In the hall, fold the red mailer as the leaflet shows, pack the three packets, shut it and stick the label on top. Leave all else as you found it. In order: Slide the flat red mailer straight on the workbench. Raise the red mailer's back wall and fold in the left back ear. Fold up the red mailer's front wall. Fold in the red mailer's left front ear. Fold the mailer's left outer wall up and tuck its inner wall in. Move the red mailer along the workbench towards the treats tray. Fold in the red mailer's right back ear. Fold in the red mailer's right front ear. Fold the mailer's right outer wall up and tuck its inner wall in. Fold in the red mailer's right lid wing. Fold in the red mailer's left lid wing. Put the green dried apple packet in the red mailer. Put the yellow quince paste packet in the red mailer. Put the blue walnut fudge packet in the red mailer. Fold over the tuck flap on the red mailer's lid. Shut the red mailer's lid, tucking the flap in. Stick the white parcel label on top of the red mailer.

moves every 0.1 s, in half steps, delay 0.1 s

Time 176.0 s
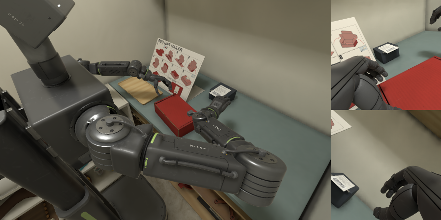C544 R554637395543573553546432556027t513520604i518559605m503559605r489560602l477561592e540590292 L489646437534585460411515457061t512498604i517423605m503424606r489423602l477422591e378613449

hold
hold
hold
hold
R499502506
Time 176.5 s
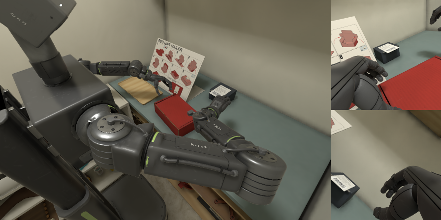C544 R554638395543573553546432557027t513520604i518559605m503559605r489560602l477561592e540590292 L489646437534585460411515457061t512498604i517423605m503424606r489423602l477422591e378613450

R494520540500506500500
R490542580500512500500
R487558610500516500500e495552637
R486562622500516500500e482554648
R485562624500516498500e467554648
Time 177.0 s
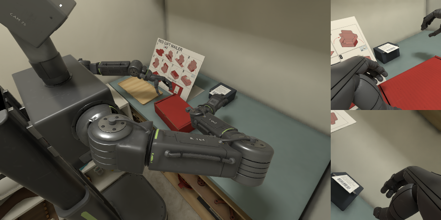C544 R554645409546573550550432554027t513520604i518559605m503559605r489560602l477561592e540597312 L489646438534585460411515457061t512498604i517423605m503424606r489423602l477422591e378613450

R486562620500518498500e452556645
R499566613500516498500e440556633
R508566599500512500500e436550616
R510546566
R507522531500504500500
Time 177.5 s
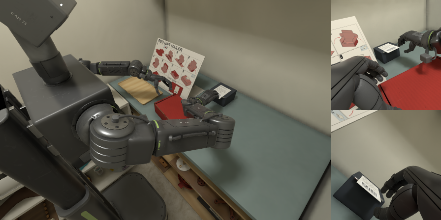C544 R553658432552573545555432548027t513520604i518559605m503559605r489560602l477561592e531606335 L489646438534585460411515457061t512498604i517423605m503424606r489423602l477422591e378613450

R502504507
hold
hold
hold
hold
R508500508503500497500
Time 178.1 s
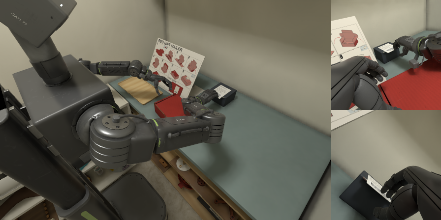C544 R554661436552573544556432547027t513520604i518559605m503559605r489560602l477561592e528608339 L489646438534585460411515457061t512498604i517423605m503424606r489423602l477422591e378613450

R518500519505500495500
R524500527505500495500
R529500526
R529500526
R530498522
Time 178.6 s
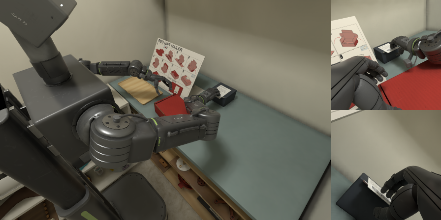C544 R559661441554571545554429546027t513520604i518559605m503559605r489560602l477561592e524610344 L489646438534585460411515457061t512498604i517423605m503424606r489423602l477422591e378613450

R521498516
hold
hold
Rt500503500i500499500m500498500r500496500l500498500
Rt500505500i500496500m500496500r500494500l500496500
Rt500505500r500494500l500496500
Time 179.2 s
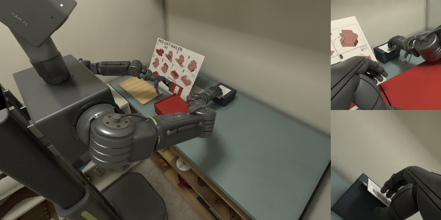C544 R562661444554571546554429546026t513520604i518559605m503559605r489559603l477561592e522610347 L489646438534585460411515457061t512498604i517423605m503424606r489423602l477422591e378613450

Rt500504500i500496500m500496500r500494500l500495500
Rt500504500i500496500m500496500r500494500l500495500
Rt500504500i500496500m500496500r500494500l500495500
Rt500504500i500496500m500496500r500494500l500494500
Rt500504500i500496500m500496500r500494500l500494500
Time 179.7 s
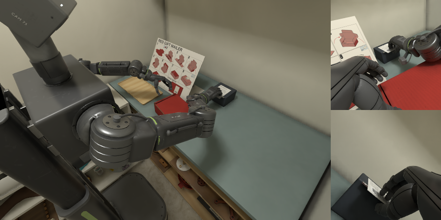C544 R562661444554571546554429546013t513527604i518553605m503552605r489549603l477553592e522610346 L489646438534585460411515457061t512498604i517423605m503424606r489423602l477422591e378613450

Rt500504500i500496500m500496500r500499499l500494500
Rt500505500i500496500m500501500l500494499
Rt500502499i500498500m500499499r501498499l500497499
Rt500506498i499498499m500497499l499500500
Rt501509497i499496498r500499500
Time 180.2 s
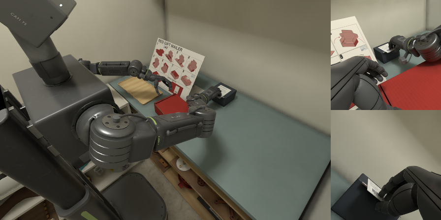C544 R562661444554571546554429546009t513529605i518549606m503551605r489547602l477545591e522610346 L489646438534585460411515457061t512498604i517423605m503424606r489423602l477422591e378613450

Rr500498499l500501500
Ri500497499
Rm500497499
Rt500506498
Rt500507498i500496499m500496499
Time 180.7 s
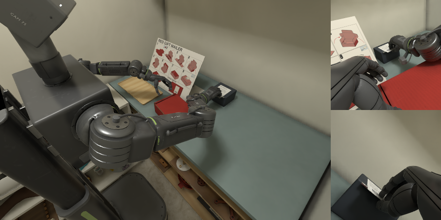C544 R562661444554570546554429546005t513532604i518549605m503551605r489547602l477546591e522610346 L489646438534585460411515457061t512498604i517423605m503424606r489423602l477422591e378613450

Rt501508497
Rt501509497i500495498m500496498
hold
hold
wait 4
R500498498502500500500
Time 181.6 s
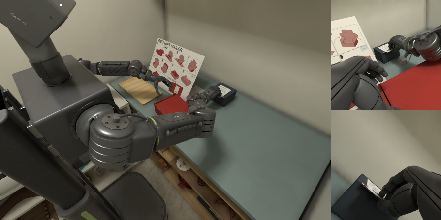C544 R562661444555570546554429546004t513533604i518548605m503550605r489547602l477546591e522610346 L489646438534585460411515457061t512498604i517423605m503424606r489423602l477422591e378613450

R502478499508500492500
R502454499517500482500e504492501
R502434500521500474500t500505498i499495498r501497499
R500424500523500475500i499495499r500499500
R499420498520500476500
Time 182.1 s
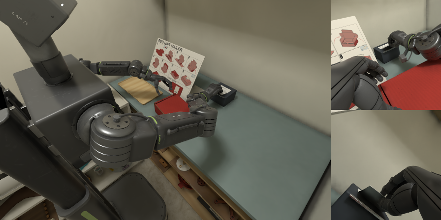C544 R563651444563558552544419538000t513537603i517546604m503548604r490545601l477546591e524608346 L489647438534585460411515457061t512498604i517423605m503424606r489423602l477422591e378613450

R499420498520500478500m500498500
R500422498517500480500t500505499r500499500
R500428498515500481500e510478500
R500448498l500499500
R499472498506500493500t500506498i500495498m501497499
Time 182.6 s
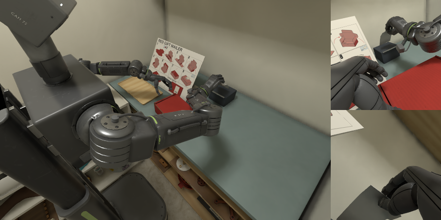C544 R563635445570542558532409527000t513537603i517546605m503547604r490544602l477546591e526604345 L489646438534585460411515457061t512498604i517423605m503424606r489423602l477422591e378613450

Rr500499500l500498500
hold
hold
hold
Rm500497499r500499500
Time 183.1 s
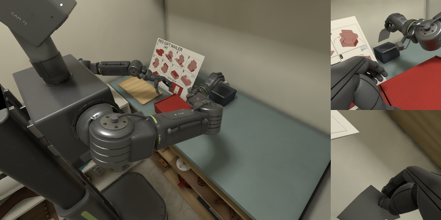C544 R563634445570541559531409526000t513537603i517546605m504547604r489543602l477544591e526604345 L489646438534585460411515457061t512498604i517423605m503424606r489423602l477422591e378613450

R501500496
hold
hold
R499498496
hold
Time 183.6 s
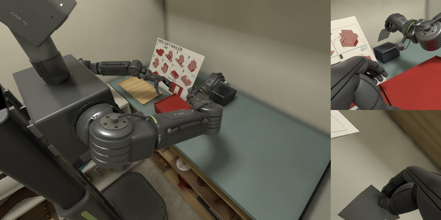C544 R563634444570541559531409526000t513536603i517545605m504546605r489543602l477544591e526604345 L489646438534585460411515457061t512498604i517423605m503424606r489423602l477422591e378613450

hold
Rt501506498m500496498r500499500
R479498484 L501498496504506499500t500493500i500506500m500505500r500505500l500505501
R439500462500502500500e511522466 L507498498514518501500t500488500i500511500m500511500r500511500l500511501
R403502441500504500500e510546445 L511500497520528501500t500495500i500502500m500501499r500506500l500505501
R384502428500506500500e500568436 L514500495526534502500t500491500i500504500m500502499r500506500l500504500
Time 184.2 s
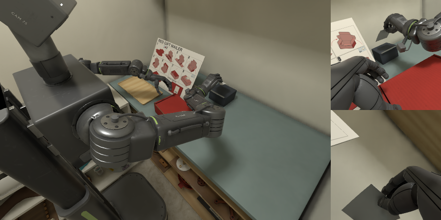C544 R557634441570541558531409526000t513536603i517546605m504545604r489542602l477544591e528605342 L489646438531587462409517463047t512490604i517431605m503431606r489430602l477430592e379612450

R378502426502506500500e482592434 L512500495527536500500t500497500i500504500m500504500l500502500
R378500426502506500500e456616429 L511500497527536500500t500499500i500502500m500502500r500504500
R378502426502506499500e431630429 L511500497527536500500t501495500i500504500m500504500l500502500
R383500425500508498500e410628430 L511500497526534502500t500499500m500503500
R381500425500508498500e399616435 L514500495526534502500t500497500m500501500
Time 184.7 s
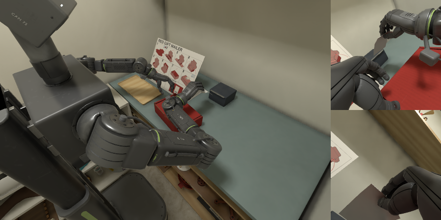C544 R531635426572541555533409525000t513536603i517546605m504545604r489542602l477544591e523625327 L492647438522594473402520492039t513485604i517434605m503433605r489435602l477433592e384610452

R381502425500508498500e389602439 L514500495526536502500t500502500m500501500
R388512429502506499500e388586443 L511500497527536500500
R401528436502506499500e390570446 L511500497527536500500
R425532452e412550457 L511502497527534500500
R457524473 L512502495526534502500
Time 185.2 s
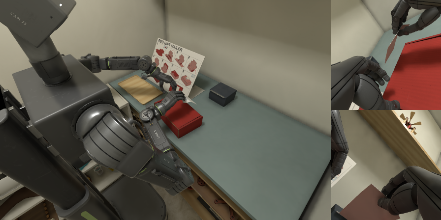C544 R506638410575541552534409523000t513536603i517546605m504545604r489542602l477544591e496648312 L495648438515598488405517525038t513486604i517436605m503435605r489435602l477433592e392609453

L512502495526536502500
L514500495526536502500
L513500497527536500500
L511500497527534500500
L510502494527534500500
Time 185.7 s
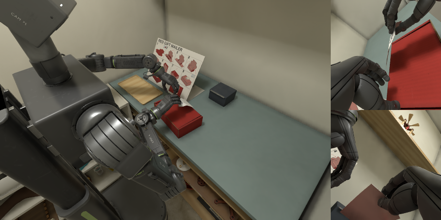C544 R504640409575541552534409523000t513536603i517546605m504545604r489542602l477544591e494649311 L497648438513599503414510549038t513486604i517436605m503435605r489435602l477433592e398608454

L510502494526534502500
L507502496520530501500
L505500497512518501500
hold
R499498498
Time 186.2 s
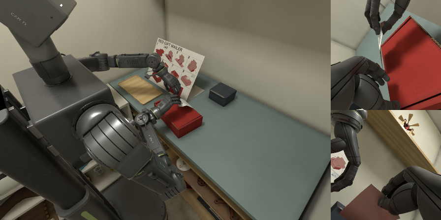C544 R504640409575541552534409523000t513536603i517546605m504545604r489542602l477544591e494649311 L499649438514598515426500567038t513486604i517436605m503435605r489435602l477433592e403606454

hold
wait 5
R493514496500504500500e478508499
R487530495500506500500e456516495
R484544492500506500500e443520490 L499496498
R482546489e444518484 L504498493
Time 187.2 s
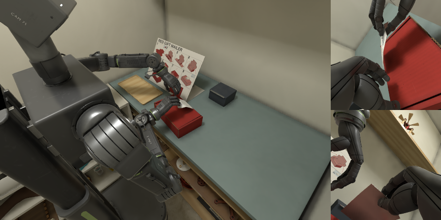C544 R503643409576541550534409522000t513536603i517546605m504545604r489542602l477544591e491650310 L499649438514598515426500567038t513486604i517436605m503435605r489435602l477433592e403606454

R483546487e449514481 L524502469500502500500
R483546487e451512482 L546510441500506502500
R484548488e451510484 L563512423497508503500
R486546488e454508486 L568516416497508503500
R492532492e469504490 L566524416495510505500
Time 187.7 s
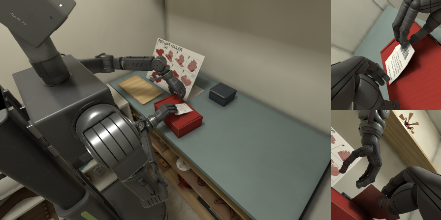C544 R500653407577541549534409522000t513536603i517546605m504545604r489542602l477544591e479654307 L507651429513598513428500569038t513486604i517436605m503435605r489435602l477433592e411608452

L560532424494510507500
L540534446495508505500
R499500498 L521530472
Rt500506498m500497498r500499499 L504524491
Rt500505499i500496499 L498520500
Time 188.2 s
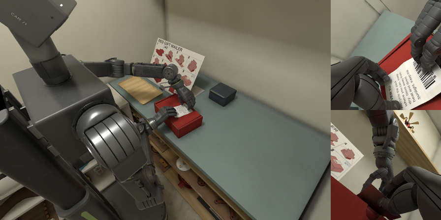C544 R499656406577541549534409522000t513536603i517546605m504545604r489542602l477544591e475654305 L517657416510599509432500573038t513486604i517436605m503435605r489435602l477433592e425612445

Rt500502500i500499500m500499500r500499500 L496514499
Rt500499500i500501500m500501501r500501501l500501500
Rm500502500r500502501l500502500 Li501500500
Rt500498500i500502500m500503500r500503500l500503500
Rt500497500i500503500m500503500r500504500l500503500
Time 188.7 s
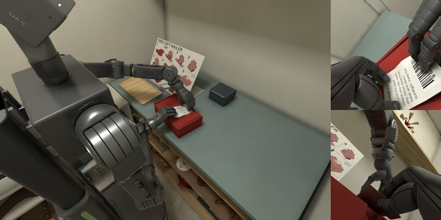C544 R499656406577541549534409522000t513535604i517547605m503546604r489543602l477545591e475654305 L516658416511599509432501573038t512486604i517436605m503435605r489435602l477433592e425613444

Rt500495500i500504500m500504500r500505500l500504500
Rt500495500i500502500
Rt500496499i500501500
Li501499501
Rt499499499
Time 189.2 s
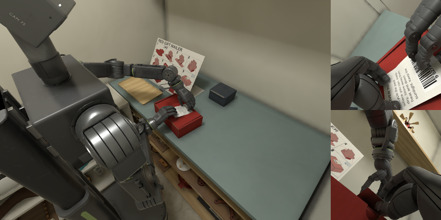C544 R499656406577541549534409522009t514529603i517550605m503551604r489548602l478549591e475654305 L516658416511599509432501573038t513486604i517436605m503435605r489435602l477433592e425613444

Lt500499501
Li502499501
Rt499501500
L498510500
Rt499502500 Li501499500
R499498498
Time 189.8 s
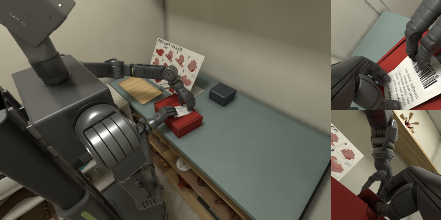C544 R499656406577541549534409522009t513529603i517550605m503551604r489548602l478549591e475654305 L516658416511599509432501573038t513486605i518436606m503435605r489435602l477433592e425613444

R488498491e482502491 Lt500500499
R475496484e465504483
R465496477t500502500e460504478 Li500499500
R459494473t500496501i500504501m500503501r500507500l500507500 L496508499
R445490464t500489501i500510500m500509501r500513500l499511500e454500468 L496498499t499499500
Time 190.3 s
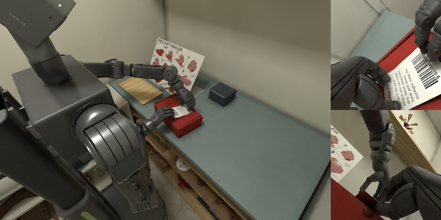C544 R495656403577541549534409522008t513530603i517550605m503551604r489548602l478550591e471655303 L516658416511599509432501573038t513486604i518435605m503435605r489435602l477433592e425613444

R432486450500500502500t500486501i500512500m500512501l500511501e440496452 L489490493
R450480430494500507500r500510500l500510500e448490429 L465488477
R483476413490500514500 L441490463
R516474401486500521500 L445506464t501500500i499501500
R531474402485500525500 L467518477
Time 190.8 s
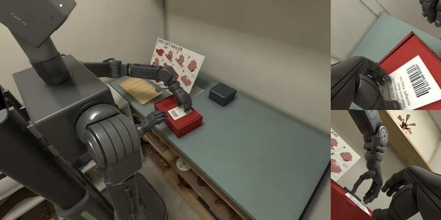C544 R486653390574547548539412526034t513516605i518562605m503563605r489563602l477564592e462653291 L510657413511599510432500573038t512485604i518435605m503435605r489435602l477433592e421613446

R525482432489500518500i500501500 L488520491
R515490465494500509500 L495510497
L494498499
L487488495i501499500
L464486479e479492511
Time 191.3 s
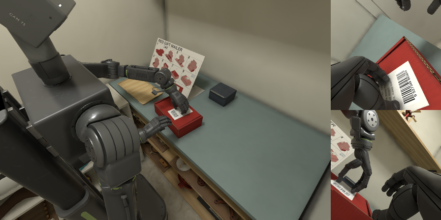C544 R490650379569557545548418531035t513516605i518563605m503563605r489564602l477565592e463649277 L507659411510599509432500573038t513486604i517435605m503435605r489435602l477433592e418614446

L444488461i501500500e464496514
L446504462
L465518475
L486518490
R500500500
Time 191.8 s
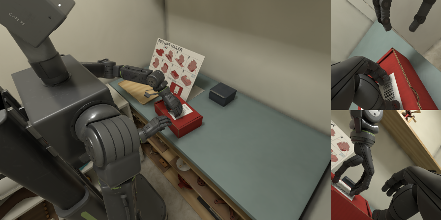C544 R489650379569557545548418531035t513516605i518563605m503563605r489564602l477565592e463649277 L499659405511599510432500573038t513486604i518435605m503435605r489435602l477433592e412614448

L498496500
L498482501t500504500i500496500m500497500r500497500l500497500
L491452512t500509500i500490500m500492500r500491500l500491500
L483428529498496501500t500512500i500488500m500489500r500488500l500491499
L468432556494490500500i500492500r500491500
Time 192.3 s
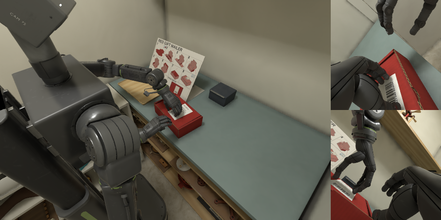C544 R490650379569557545548418531035t513516605i518563605m503563605r489564602l477565592e462649277 L498655406510599509432500573049t513491604i518429605m503430605r489430602l477427592e412613449

L455454581491480502500l500498499
L445472598489476501500l500498500
L443480605487472501500l500498500
L443482605487472501500
L443482603487472501500
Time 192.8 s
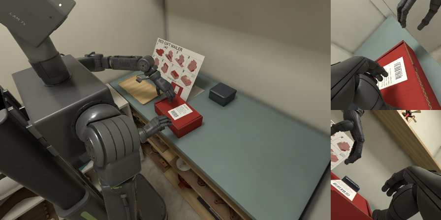C544 R489650379569557545548418531035t513516605i518563605m503563605r489564602l477565592e462649277 L488646424509600503421505561062t513498604i518424605m503424605r489423602l477422591e397607454

L443482603487474503500
L447484598487474503500
L462488569491482502500e456476501
hold
L494496507
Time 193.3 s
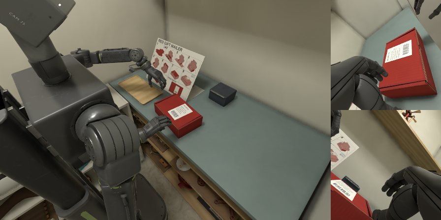C544 R489650379569557545548418531035t513516605i518563605m503563605r489564602l477565592e463649277 L477643444508600495411509546062t513498604i518424605m503424605r489423602l478424591e380601455

hold
hold
hold
hold
hold
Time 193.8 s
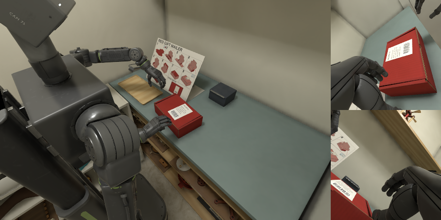C544 R489650379569557545548418531035t513516605i518563605m503563605r489564602l477565592e462649277 L477642445508600496411509545062t513498604i518424605m503424605r489423602l478424591e380600455

hold
hold
hold
hold
hold
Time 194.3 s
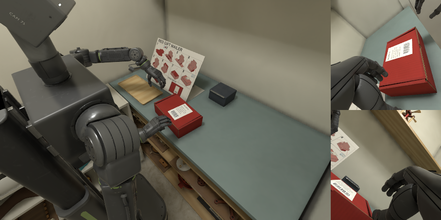C544 R489650379569557545548418531035t513516605i518563605m503563605r489564602l477565592e462649277 L477642445508600496411509545062t513498604i518424605m503424605r489423602l478424591e380600455

done
